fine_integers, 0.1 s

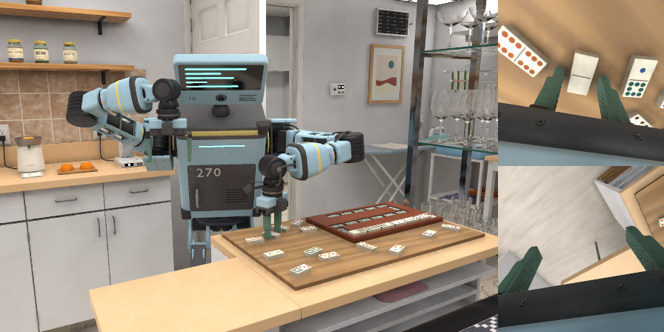R 396 -172 263, 0 0 -100, 0 100 0, 110. L 461 143 29, 0 1 -100, -72 70 0, 43. Base. Camera 1668 -57 470, -98 10 -18, 11 99 -1
39627,-17245,26295,1,31408,12,11000,46080,14342,2877,-12190,28900,107,4279,0,0,0

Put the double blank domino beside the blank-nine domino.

39626,-17250,26278,-1,31411,10,11000,46078,14349,2868,-12180,28896,98,1479,-5,16,3
